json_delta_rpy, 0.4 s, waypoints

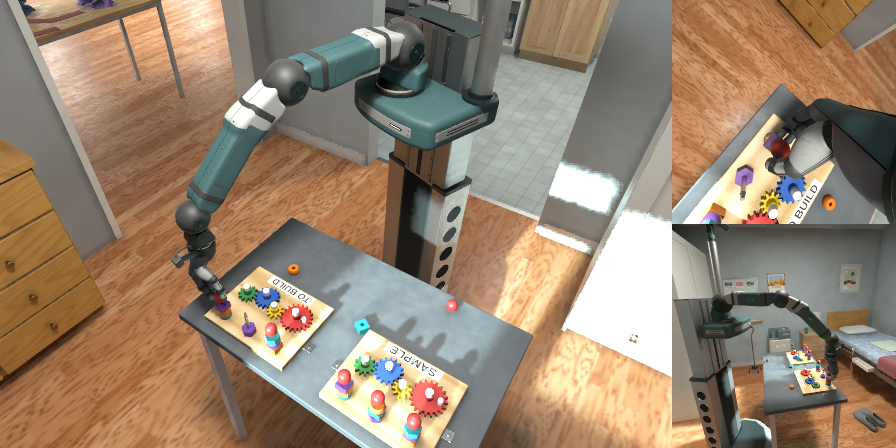R 677 69 104, -18 57 -80, 24 -76 -60, 35, tips 15 22 124, 21 71 125, 4 72 125. Base. Camera 852 863 1020, -42 -61 -67, -82 57 -2

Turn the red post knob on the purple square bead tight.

{"arm": {"position": {"x": 0.1, "y": 4.7, "z": -0.6}, "rotation": {"roll": -0.5, "pitch": -0.2, "yaw": 55.3}, "grip": 0.37, "thumb": {"thumb_x": -0.2, "thumb_y": -0.1, "thumb_z": 0.0}, "index": {"index_x": 0.0, "index_y": 0.9, "index_z": 0.2}, "middle": {"middle_x": 0.0, "middle_y": 0.3, "middle_z": -0.7}}}
